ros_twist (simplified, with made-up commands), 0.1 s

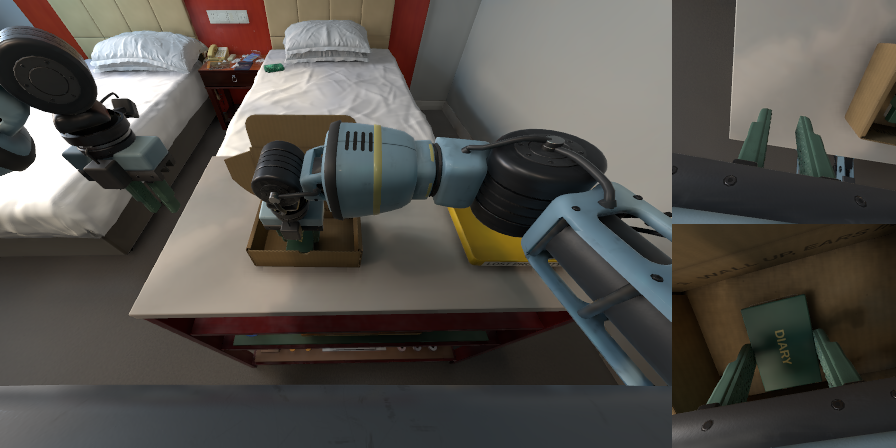R 499 79 852, 18 -1 -98, -3 -100 0, 58. L 483 311 973, 0 -1 -100, -2 -100 1, 26. Base. Head 0 52. Camera 200 0 1273, 62 0 -78, 0 -100 0

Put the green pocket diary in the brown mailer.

right_twist: {linear: {x: 0.000, y: 0.000, z: 0.000}, angular: {x: 0.00, y: 0.00, z: 0.00}}
right_gripper: {position: 0.073}
left_twist: {linear: {x: 0.000, y: 0.000, z: 0.000}, angular: {x: 0.00, y: 0.00, z: 0.00}}
left_gripper: {position: 0.026}
cmd_vel: {linear: {x: 0.000, y: 0.000}, angular: {z: 0.00}}
head: {pan: 0.00, tilt: 0.00}
